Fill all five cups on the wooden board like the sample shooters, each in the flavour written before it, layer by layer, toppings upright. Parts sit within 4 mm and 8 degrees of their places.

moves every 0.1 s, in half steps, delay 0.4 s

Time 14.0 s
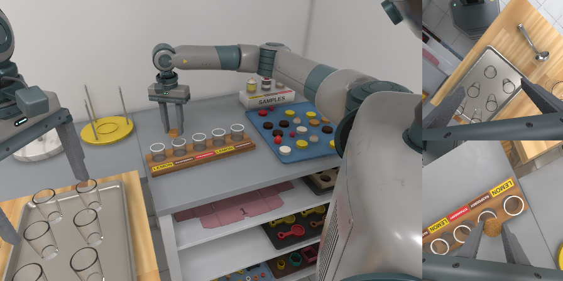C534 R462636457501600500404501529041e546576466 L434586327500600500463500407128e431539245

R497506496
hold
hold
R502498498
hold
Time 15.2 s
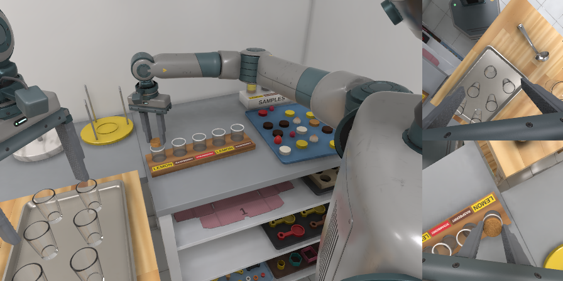C534 R449639449500600500404500529041e533578462 L434586327500600500463500407128e431539245

R502512498
R502510498
hold
hold
R502498500502500500500
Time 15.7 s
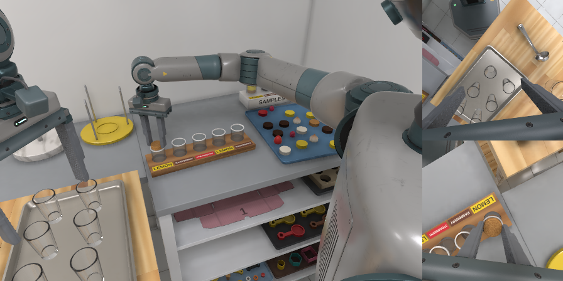C534 R449642449500600500404500529041e533580461 L434586327500600500463500407128e431539245

hold
hold
R502496498500500500513
hold
hold
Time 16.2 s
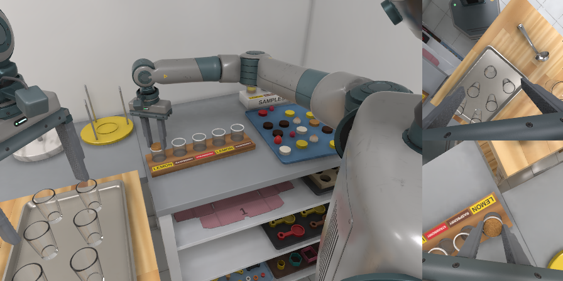C534 R449644449500600500404500529041e533580461 L434586327500600500463500407128e431539245

R502498498
hold
hold
hold
R504482499
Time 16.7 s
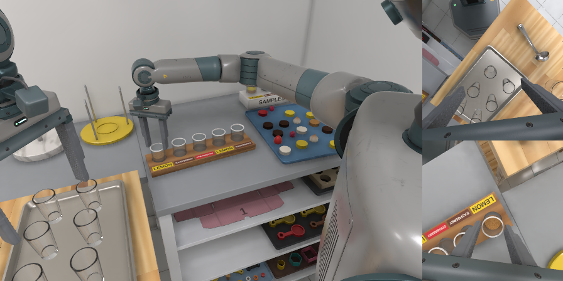C534 R449644449500600500404500529054e533580461 L434586327500600500463500407128e431539245

R513468504
R544460519
R581466537
R612476554
R628486562
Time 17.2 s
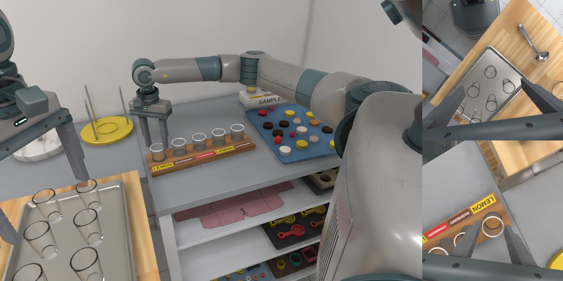C534 R449643449500600500404500529054e533580461 L434586327500600500463500407128e431539245

R632494563
R632498563
R632498563
R632498563
R632496563
